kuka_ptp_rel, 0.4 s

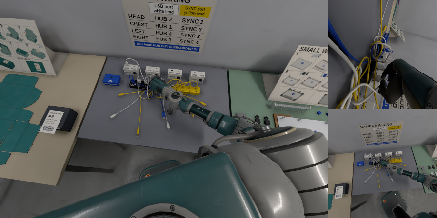R joints 11 31 -42 85 -54 -17 20, 588 -145 59, 84 -35 -42, 42 91 7, 0, tips 15 38 105, 19 52 108, 7 45 63, -10 43 56, -22 42 51. Torso joints 843. Base. Head -18 65. Camera 106 -21 742, 40 -13 -91, -31 -95 0

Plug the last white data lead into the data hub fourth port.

PTP_REL {A1 0.44, A2 0.79, A3 -0.93, A4 0.95, A5 1.64, A6 -0.91, A7 -0.79}
GRIP(4.4)
SET_thumb({thumb_x -1.0, thumb_y -14.9, thumb_z 5.6})
SET_index({index_x -2.2, index_y 19.6, index_z 6.1})
SET_middle({middle_x -1.0, middle_y 0.5, middle_z 8.3})
SET_ring({ring_x 0.3, ring_y -2.3, ring_z 7.0})
SET_little({little_x 0.6, little_y -1.9, little_z 4.0})
